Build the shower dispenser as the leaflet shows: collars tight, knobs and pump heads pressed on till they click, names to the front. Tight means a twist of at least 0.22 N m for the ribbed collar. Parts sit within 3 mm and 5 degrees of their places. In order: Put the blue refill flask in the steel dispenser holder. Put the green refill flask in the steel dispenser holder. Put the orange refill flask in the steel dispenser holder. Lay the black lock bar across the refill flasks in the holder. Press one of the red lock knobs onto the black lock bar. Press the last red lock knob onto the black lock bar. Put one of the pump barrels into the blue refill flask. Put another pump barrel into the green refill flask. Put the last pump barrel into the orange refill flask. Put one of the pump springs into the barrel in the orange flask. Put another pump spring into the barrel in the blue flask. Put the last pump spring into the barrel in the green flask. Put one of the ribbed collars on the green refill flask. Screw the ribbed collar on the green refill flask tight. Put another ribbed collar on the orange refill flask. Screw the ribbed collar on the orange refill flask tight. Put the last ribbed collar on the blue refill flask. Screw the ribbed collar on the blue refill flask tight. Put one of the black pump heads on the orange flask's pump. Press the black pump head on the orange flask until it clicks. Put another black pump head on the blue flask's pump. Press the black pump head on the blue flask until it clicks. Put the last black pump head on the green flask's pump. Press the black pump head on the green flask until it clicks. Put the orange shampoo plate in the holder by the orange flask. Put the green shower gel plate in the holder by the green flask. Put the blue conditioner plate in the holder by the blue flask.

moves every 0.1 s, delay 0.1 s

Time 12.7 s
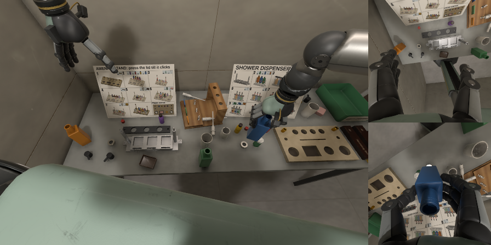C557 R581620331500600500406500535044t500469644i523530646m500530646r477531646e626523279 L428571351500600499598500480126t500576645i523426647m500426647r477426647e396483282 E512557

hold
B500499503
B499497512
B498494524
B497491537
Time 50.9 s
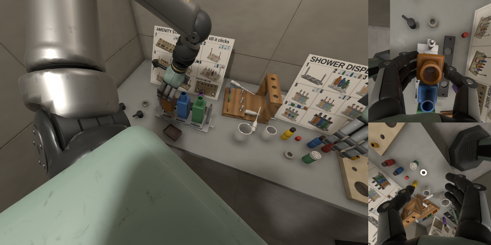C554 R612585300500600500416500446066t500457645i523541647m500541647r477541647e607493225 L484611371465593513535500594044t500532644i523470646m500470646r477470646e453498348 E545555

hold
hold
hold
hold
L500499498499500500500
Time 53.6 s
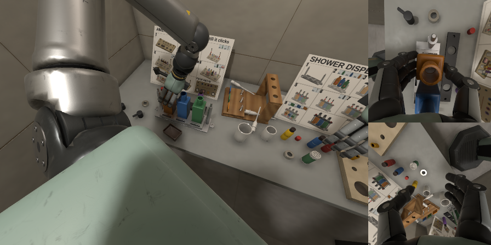C554 R612585300500600500416500446066t500457645i523541647m500541647r477541647e607493225 L484620371466593512535501594049t500534645i523468646m500467647r477467647e455502351 E545555

hold
Lt500505500r500495500
Lm500498500
hold
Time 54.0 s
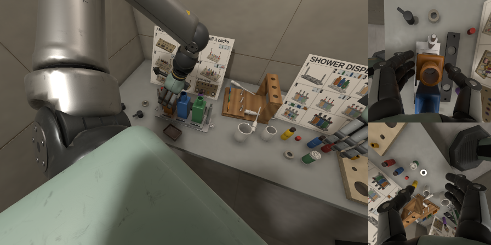C554 R612585300500600500416500446066t500457645i523541647m500541647r477541647e607493225 L484620371466593512535501594065t500542645i523459646m500459647r477459647e455502351 E545555

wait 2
L500486499t500496500i500504500m500504500r500504500
L500472499t500495500i500505500m500505500r500505500
L499460500t500495500i500505500m500505500r500505500
L497453503499500498500t500497500i500501500m500501500r500501500
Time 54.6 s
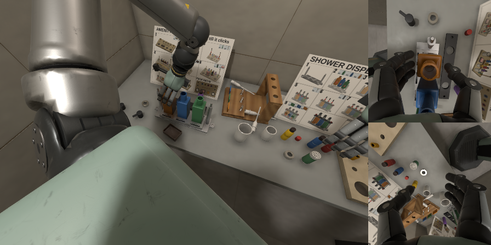C554 R612585300500600500416500446066t500457645i523541647m500541647r477541647e607493225 L484612371466593512536501593059t500539645i523463646m500463647r477463647e451497347 E545555

L492457515497500494500t500491499i500504499m500504499r500504499
L486467528496500489500t500499500i500501500m500501500r500501500e466493484
L481485540495500485500t500495500i500503500m500504500r500504500e463505491
L479503545494501483500t500502501i500500501m500500501r500500501e465521502
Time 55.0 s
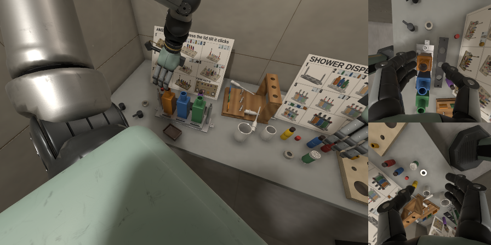C554 R612585300500600500416500446066t500457645i523541647m500541647r477541647e607493226 L480596380478597508536501593052t500534644i523465646m500465646r477465646e435494341 E545555

L480521542495501485500
L484532534497500488500m500499500r500499500
L491542518499500493500
L497549504
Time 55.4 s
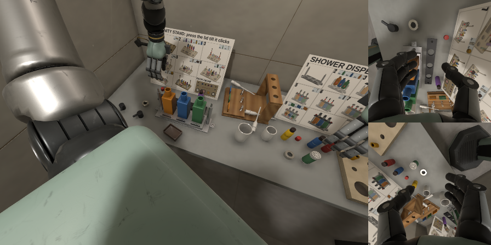C555 R612585300500600500416500446066t500457645i523541647m500541647r477541647e607493225 L473606397499600500536500593052t500536645i523465647m500466647r477465647e427507345 E545555

L500549498501500500500
L501546498
L500535499
L500523498
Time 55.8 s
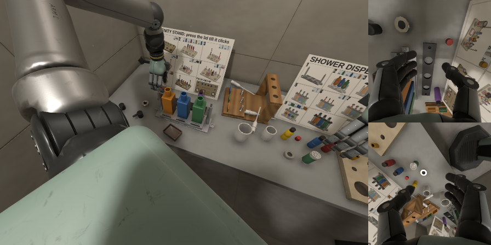C554 R612585300500600500416500446066t500457645i523541647m500541647r477541647e607493225 L473628397499600500537501593053t500536645i523465647m500465647r477465647e429516351 E545555

L500512498
L500505498
hold
hold
